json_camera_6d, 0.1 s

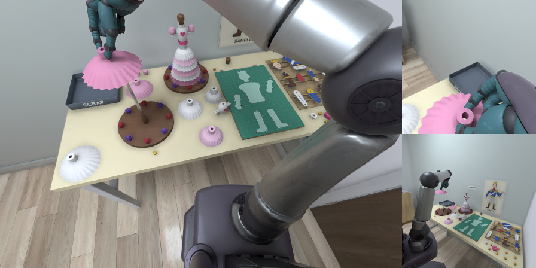R -223 -195 381, -32 75 57, -74 -58 35, 9, tips 15 30 124, 16 64 125, 7 45 63, -10 43 56, -22 42 51. Base. Camera 547, 0 -52 -86
{"arm": {"position": [-0.223, -0.195, 0.381], "rotation": [-0.592, 0.309, -0.744, -0.738, -0.579, 0.346], "gripper": 0.009, "thumb": [0.015, 0.030, 0.124], "index": [0.016, 0.064, 0.125], "middle": [0.007, 0.045, 0.063], "ring": [-0.010, 0.043, 0.056], "little": [-0.022, 0.042, 0.051]}, "base": [0.000, 0.000, 0.000]}

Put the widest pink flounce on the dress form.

{"arm": {"position": [-0.215, -0.204, 0.396], "rotation": [-0.566, 0.327, -0.757, -0.764, -0.554, 0.331], "gripper": 0.000, "thumb": [0.016, 0.042, 0.121], "index": [0.017, 0.054, 0.122], "middle": [0.007, 0.045, 0.063], "ring": [-0.010, 0.042, 0.056], "little": [-0.021, 0.042, 0.051]}, "base": [0.000, 0.000, 0.000]}
